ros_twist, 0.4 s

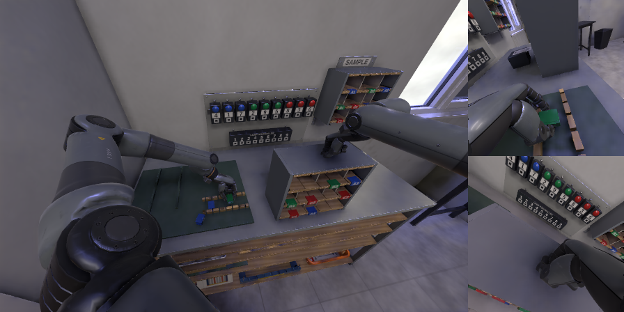R 687 35 280, -14 -8 -99, 76 63 -16, 0, tips 37 65 99, 25 45 63, 6 40 65, -13 37 59. L 473 348 35, -20 -28 -94, -88 47 4, 7, tips 15 -30 123, 25 -62 125, 6 -45 63, -14 -43 57. Base. Head 37 38. Camera 113 51 645, 63 47 -61, 60 -80 0

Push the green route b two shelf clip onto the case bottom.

right_twist: {linear: {x: 0.000, y: 0.000, z: 0.000}, angular: {x: 0.00, y: 0.00, z: 0.00}}
right_gripper: {position: 0.000}
right_thumb: {thumb_x: 0.000, thumb_y: 0.000, thumb_z: 0.000}
right_index: {index_x: 0.000, index_y: 0.000, index_z: 0.000}
right_middle: {middle_x: 0.000, middle_y: 0.000, middle_z: 0.000}
right_ring: {ring_x: 0.000, ring_y: 0.000, ring_z: 0.000}
left_twist: {linear: {x: 0.088, y: -0.028, z: 0.067}, angular: {x: 0.43, y: 0.08, z: 0.02}}
left_gripper: {position: 0.000}
left_thumb: {thumb_x: 0.000, thumb_y: 0.000, thumb_z: 0.000}
left_index: {index_x: 0.000, index_y: 0.000, index_z: 0.000}
left_middle: {middle_x: 0.000, middle_y: 0.000, middle_z: 0.000}
left_ring: {ring_x: 0.000, ring_y: 0.000, ring_z: 0.000}
cmd_vel: {linear: {x: 0.000, y: 0.000}, angular: {z: 0.000}}
head: {pan: 0.00, tilt: 0.00}
